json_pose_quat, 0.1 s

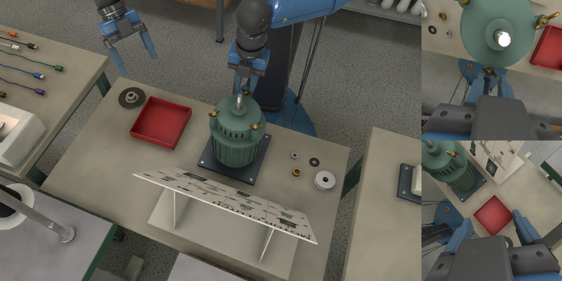R 394 -373 303, 33 38 -86, 75 -67 0, 80. L 368 -84 244, 0 0 -100, -12 -99 0, 30. Base. Camera 939 -45 914, -49 -13 -86, -20 98 -3
{"right": {"position": [0.394, -0.373, 0.303], "rotation": [0.107, -0.881, -0.395, -0.237], "gripper": 0.080}, "left": {"position": [0.368, -0.084, 0.244], "rotation": [0.001, 0.998, -0.061, 0.000], "gripper": 0.030}, "base": [0.000, 0.000, 0.000]}

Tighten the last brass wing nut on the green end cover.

{"left": {"position": [0.382, -0.086, 0.244], "rotation": [0.001, 1.000, -0.031, 0.000]}}
